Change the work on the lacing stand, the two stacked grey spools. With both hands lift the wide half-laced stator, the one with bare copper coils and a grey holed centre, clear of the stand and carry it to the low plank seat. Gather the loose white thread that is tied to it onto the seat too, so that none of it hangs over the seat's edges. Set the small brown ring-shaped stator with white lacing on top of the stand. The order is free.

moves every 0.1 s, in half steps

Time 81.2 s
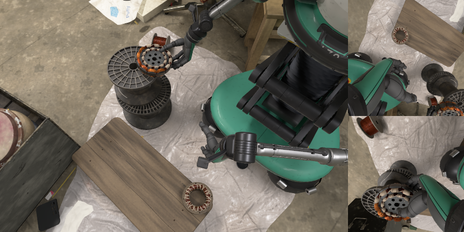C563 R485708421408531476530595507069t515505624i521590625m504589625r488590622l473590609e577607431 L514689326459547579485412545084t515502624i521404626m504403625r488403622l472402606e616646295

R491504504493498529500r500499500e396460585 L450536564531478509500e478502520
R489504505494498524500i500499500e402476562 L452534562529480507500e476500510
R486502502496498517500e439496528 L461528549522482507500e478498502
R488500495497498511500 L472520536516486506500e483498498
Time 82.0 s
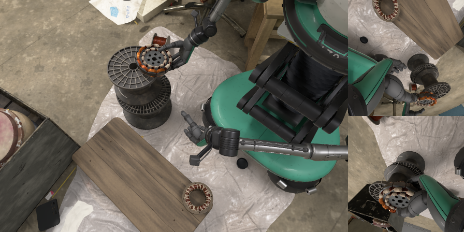C563 R481708421404511473510599503068t515505624i521588625m504589625r488589622l473590609e559603443 L502696341443524579486403519084t515502624i521404626m504403625r488403622l472402606e610646297

Rt500503500i500496500m500497500r500497500l500496500
Rt500505500i500493500m500495500r500495500l500494500
Rt500505500l499494500
Rt500505500i500494500m500495500r500495500l499500500
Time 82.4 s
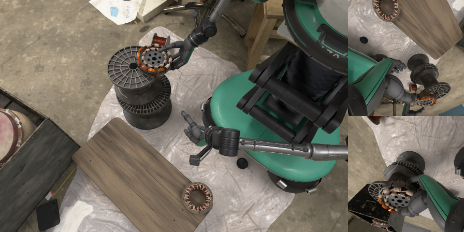C563 R481709421404511473510599503059t516509624i521582625m504584625r488584622l472584609e559603443 L502696341443524579486403519084t515502624i521404626m504403625r488403622l472402606e610646297

Rt499505500i500501500m500495500r500495500
Rr500495500
Rt500504500m500496500r500495500
Rt500504500m500496500r500495500
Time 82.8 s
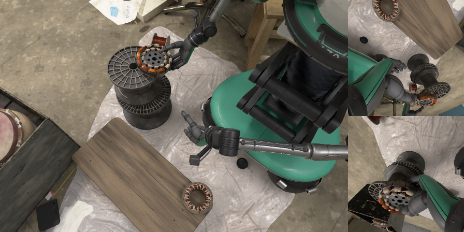C563 R481709421404511473510599503052t515514624i521584625m504579625r488579622l472587609e559603443 L502696341443524579486403519084t515502624i521404626m504403625r488403622l472402606e610646297

Rt500504500m499500500r499500500
Rt500504500m500501500r500501500
Rt500504500
hold
Rt500503500
Rt500503500
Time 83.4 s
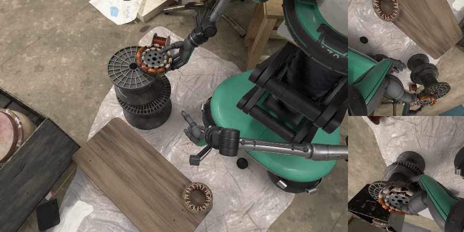C563 R481709421404511473510599503047t515520624i521584625m504580625r488580622l472587609e559603443 L502696341443524579486403519084t515502624i521404626m504403625r488403622l472402606e610646297

Rt500503500
Rt500503500
Rt500503500
hold
Rt500503500
hold
Rt500502500
Rt500502500
